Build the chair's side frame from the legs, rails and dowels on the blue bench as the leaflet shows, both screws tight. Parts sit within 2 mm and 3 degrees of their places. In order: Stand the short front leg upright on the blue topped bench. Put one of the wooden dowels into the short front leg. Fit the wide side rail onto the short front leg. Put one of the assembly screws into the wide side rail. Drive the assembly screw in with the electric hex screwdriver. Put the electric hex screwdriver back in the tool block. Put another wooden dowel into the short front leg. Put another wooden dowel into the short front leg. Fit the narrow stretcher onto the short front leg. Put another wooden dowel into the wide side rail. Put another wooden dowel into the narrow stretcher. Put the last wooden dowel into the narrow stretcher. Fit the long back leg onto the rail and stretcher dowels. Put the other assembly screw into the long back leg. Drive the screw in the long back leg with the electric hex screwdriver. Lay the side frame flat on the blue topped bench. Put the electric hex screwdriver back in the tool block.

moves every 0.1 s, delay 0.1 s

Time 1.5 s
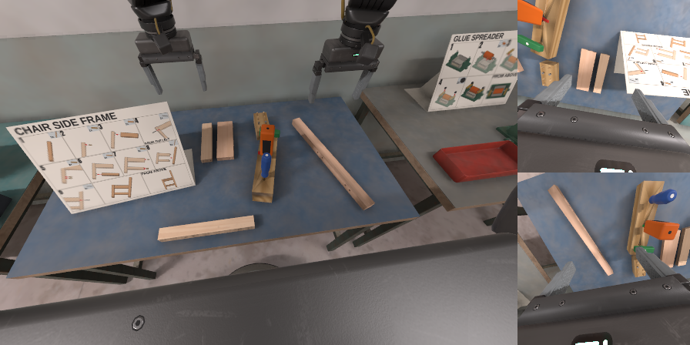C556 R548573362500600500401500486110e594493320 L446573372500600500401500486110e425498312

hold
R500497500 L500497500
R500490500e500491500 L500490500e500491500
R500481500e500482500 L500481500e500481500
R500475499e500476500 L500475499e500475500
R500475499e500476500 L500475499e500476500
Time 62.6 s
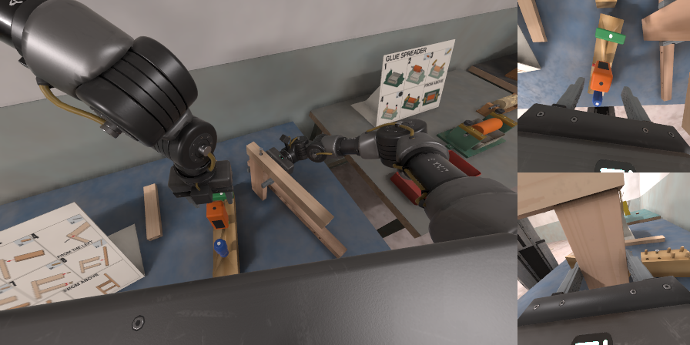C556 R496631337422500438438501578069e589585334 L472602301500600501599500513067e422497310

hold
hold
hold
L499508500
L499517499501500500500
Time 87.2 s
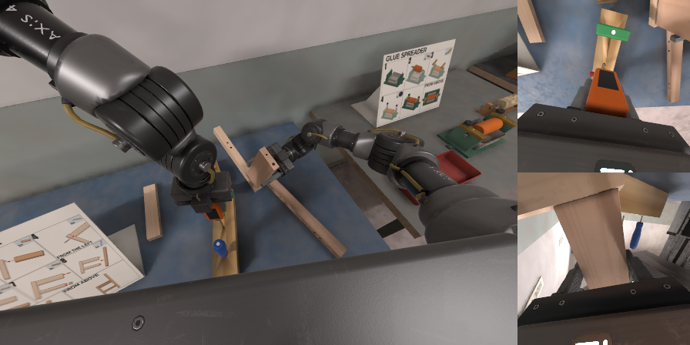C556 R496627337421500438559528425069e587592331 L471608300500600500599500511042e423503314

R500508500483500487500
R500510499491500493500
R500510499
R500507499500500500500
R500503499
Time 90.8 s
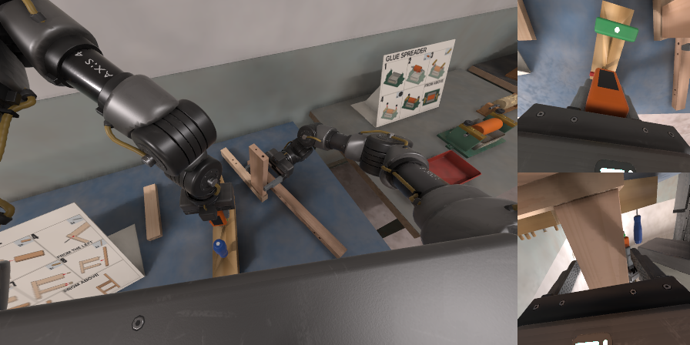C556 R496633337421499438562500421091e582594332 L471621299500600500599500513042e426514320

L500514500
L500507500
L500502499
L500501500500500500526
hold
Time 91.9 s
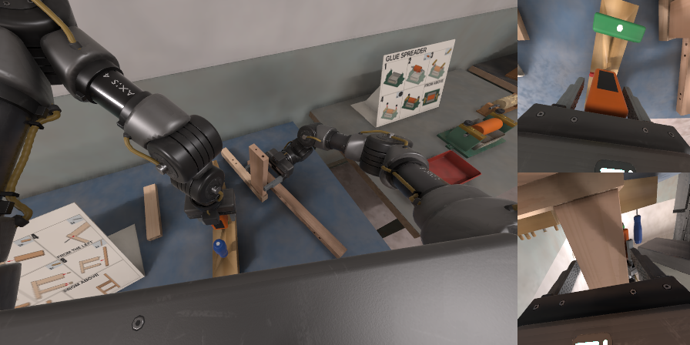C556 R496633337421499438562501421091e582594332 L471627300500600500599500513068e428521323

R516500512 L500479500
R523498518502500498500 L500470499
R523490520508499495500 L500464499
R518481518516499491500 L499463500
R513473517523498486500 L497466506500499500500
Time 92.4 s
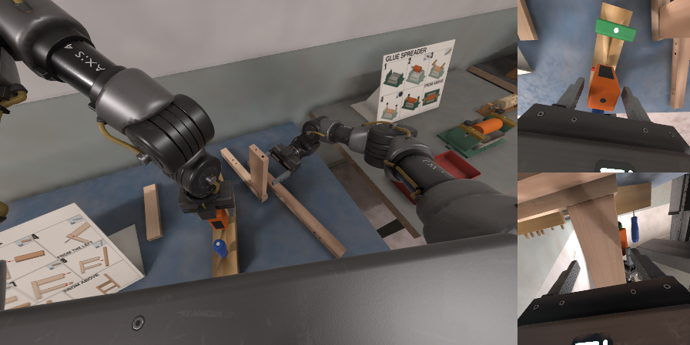C556 R504632344422505438562502421091e583586335 L471616299500600501599500513068e425510318

R512468518527497483500 L494473515500497500500
R512465520529495481500 L488491531500495500500e477496493
R512465521529494481500 L483510545500494500500e477513502
R512466523528493480500 L481526551499493500500e480527509
R514467525527492480500e492435506 L481534550500493500460e484534513
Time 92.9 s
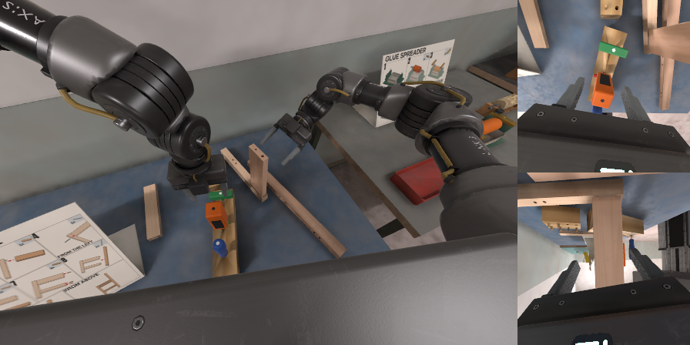C556 R510616353433552447569518430091e594562340 L467607311500600501598500519068e415504314

R516466525527491479500e484427503 L482540548500492500460e489538514
R517466525526490479500e477423499 L483544544501492500460e493538513
R517465528525489478500e469423494 L484548542501492500460e497540513
R518467530524489477500e461428490 L485549537501493500467e500540512
R519469532523488477500e457439488 L489545529501494500500
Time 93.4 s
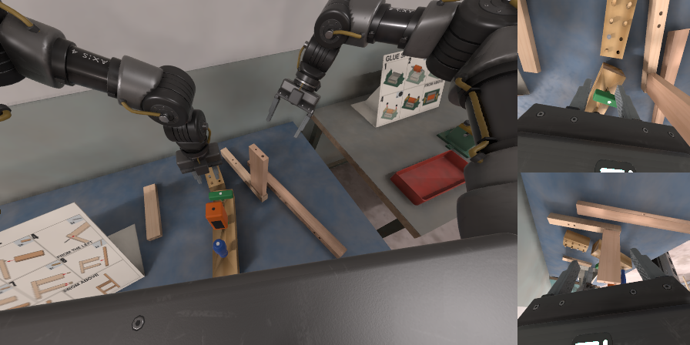C556 R518599366466590473585518451091e585527340 L458626334500600499595500532036e410522320

R519473531520489478500 L493536519501496500500
R515481524515492483500 L497523510
R510490516509495489500 L499511503
R505497508504497494500
hold
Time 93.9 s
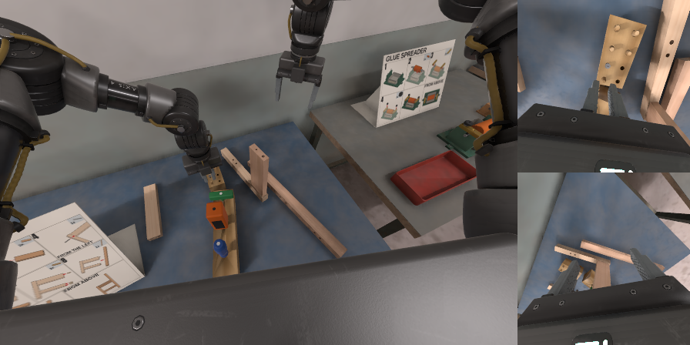C556 R526588379498600499595501469091e569507335 L455642343500600499593500538017e411535323

hold
hold
L500504500
L500508500
L500514500
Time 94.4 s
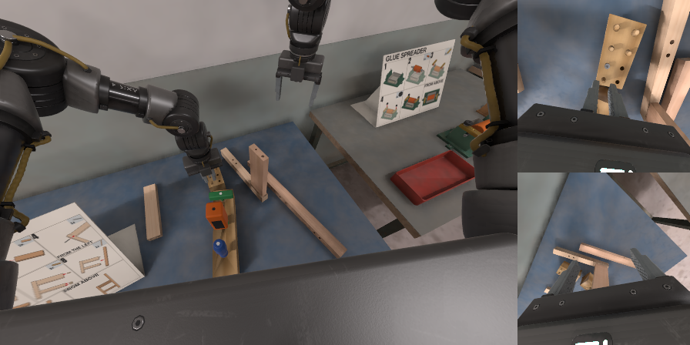C556 R526587380501600500595499470091e568506335 L455643343500600500593500538017e410535323

L500516500
L500514500
L500510500
L500505500
L500502500
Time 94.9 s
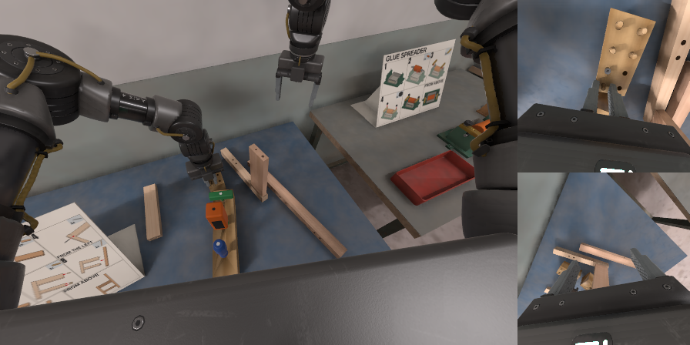C556 R526587380501600500595499470091e568506335 L455649343500600500593500538017e411540324

hold
L500500500500499500482
hold
hold
hold
hold
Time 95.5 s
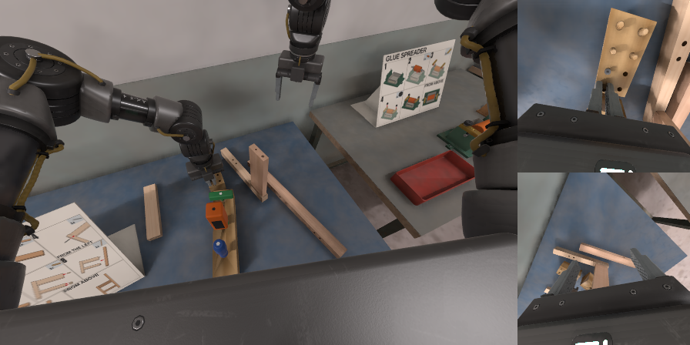C556 R526587380501600500595499470091e568506335 L455650343500600500592500538006e411541324

hold
hold
hold
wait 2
L500498500
L500494500
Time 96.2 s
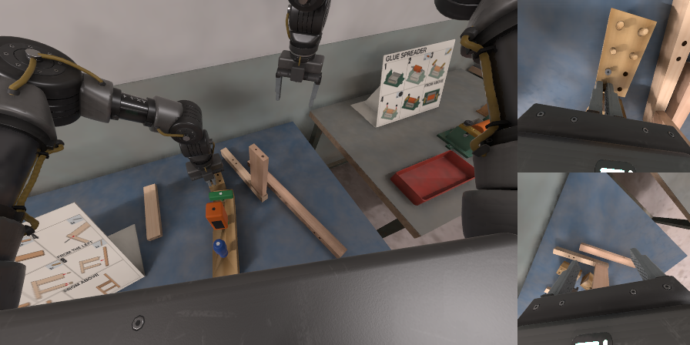C556 R526587380501600500595499470091e568506335 L455650343500600500592500538006e411541324

L500486500
L501479501
L505470506500498500500
L511467515500494500500e512476499
L523472531500489501500
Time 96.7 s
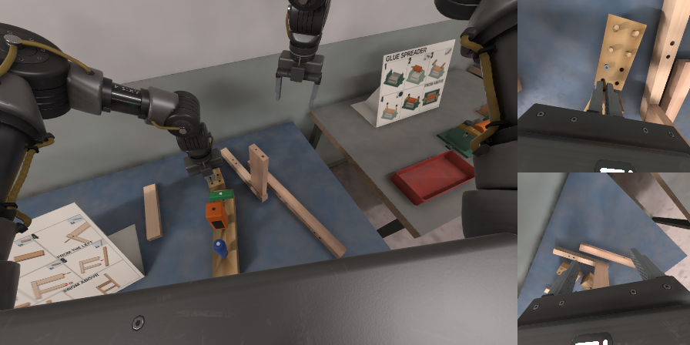C556 R526587380501600500595499470091e568506335 L456642344500600500592500539006e411535323

L533483544500485501500
L538501550500483500500
L536516549501483500500
L527526537501487500500
L516526523501491500500
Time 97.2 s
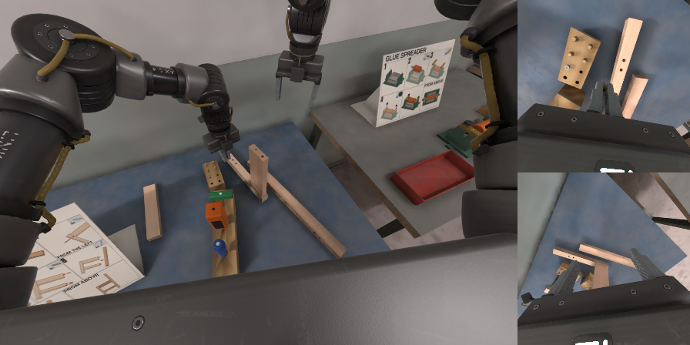C556 R526588380501600500595499470091e567506335 L470637364500600499580501560006e431537326

L507519511
L502511503501498500500
hold
L499501500
hold
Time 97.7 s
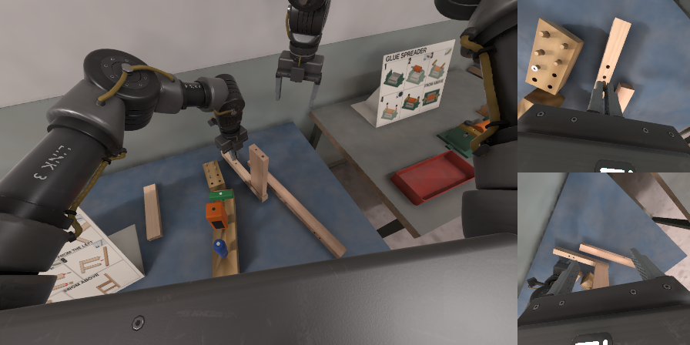C556 R526588380501600500595499470091e568506335 L475645370500600500574500567006e441546327

hold
hold
L500506500
L501512500
L501514500
L501512500e501515500
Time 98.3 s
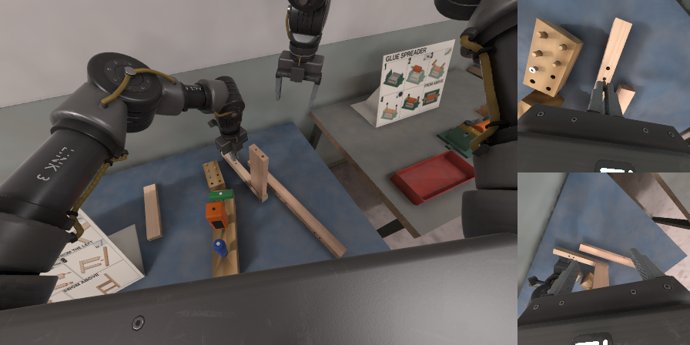C556 R526587380501600500595499470091e568506335 L475647371500600500574500567006e441548327

L500510500e499515500
L500509499
L500506500
hold
hold
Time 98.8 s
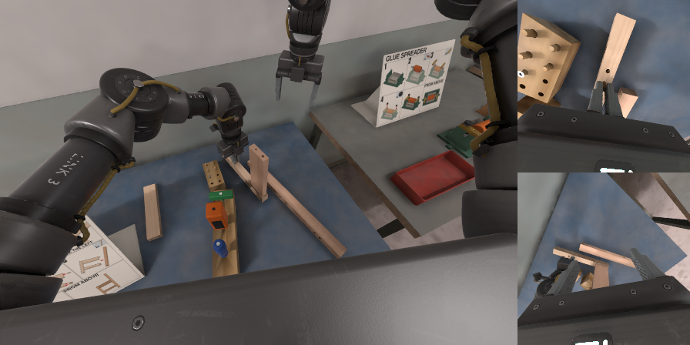C556 R526587380501600500595499470091e568506335 L475651371500600500574500567006e442553327

hold
L500505500
L500509500
L500511500
L499513500
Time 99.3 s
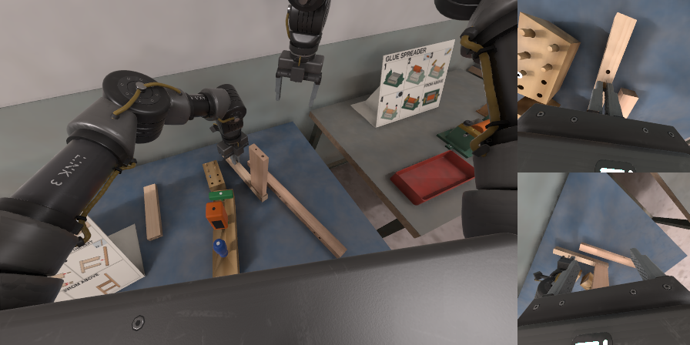C556 R526587380501600500595499470091e568506335 L475653371500600500574500567006e442554327

L499515500
L499515500
L499515500
L499515500
L499515500
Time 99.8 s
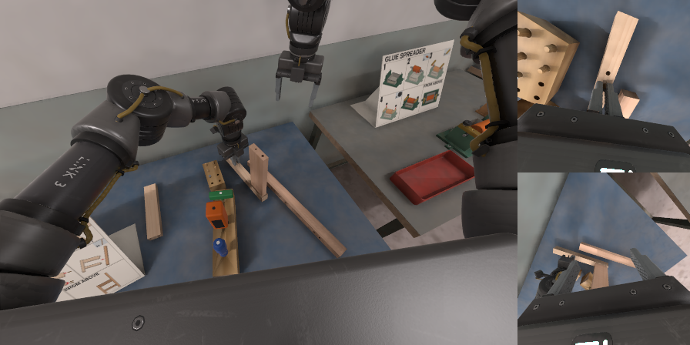C555 R526587380501600500595500470091e567506336 L475654372500600501574500567006e442556328

hold
hold
hold
L500507499
L500501499500500500510
L500500499500500500509
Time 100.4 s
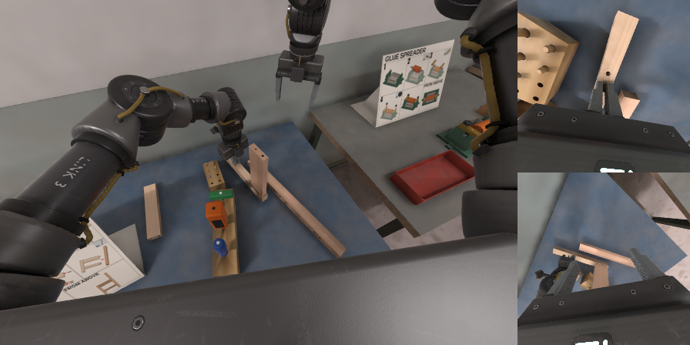C556 R526587380501600500595500470091e568506335 L475654371500600501574500567006e442556327

hold
hold
L500498499
L500495500
L498490501499500500503
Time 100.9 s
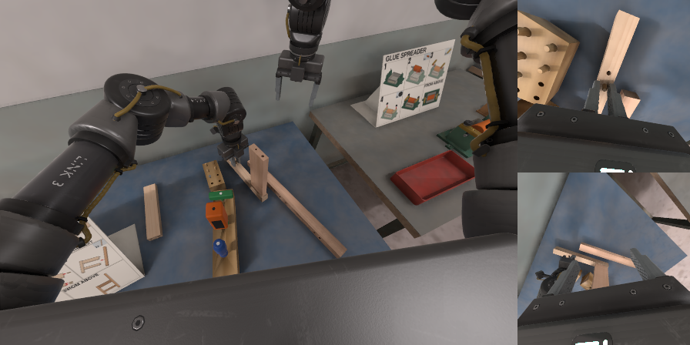C556 R526587380501600500595499470091e568506335 L475654370500600501574500567015e442555327

L492477499
L482466496
L466464494
L452472491
L454490492
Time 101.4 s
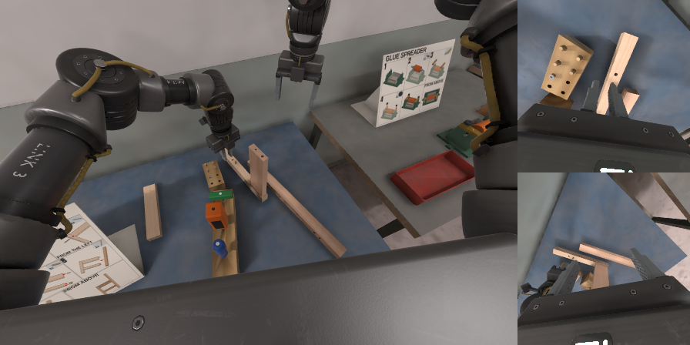C556 R526587380500600500595500470091e567506335 L465641369500600500574500567018e432546327

L464504493
L480510496
L493507499
hold
L500501500
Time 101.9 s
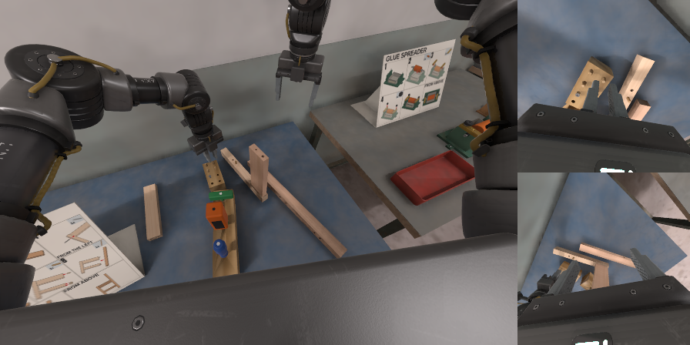C556 R526587380501600500595499470091e568506335 L453642366500600500574500567018e417544325

hold
hold
hold
L500503499
L500508499
